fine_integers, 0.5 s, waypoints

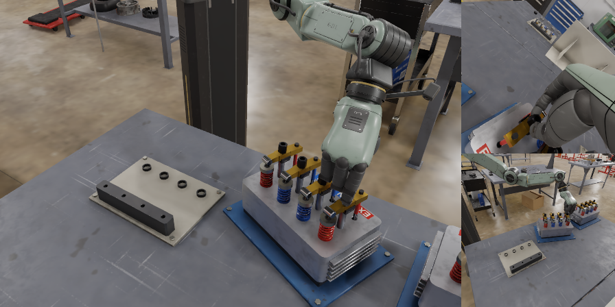R 835 -236 196, 0 -2 -100, 51 -86 1, 1, tips 14 42 148, 23 71 149, 8 54 75, -13 52 68. Base. Camera 1205 -687 703, -69 39 -61, 50 87 -1
83526,-23644,19561,30157,8255,-68,147,1374,4167,14810,2318,7060,14945,803,5387,7539,-1329,5161,6783,0,0,0

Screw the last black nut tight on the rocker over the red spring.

83438,-23665,19641,30186,8174,-84,649,1411,3663,14833,2261,7507,15002,799,5389,7528,-1328,5170,6786,-1,0,6
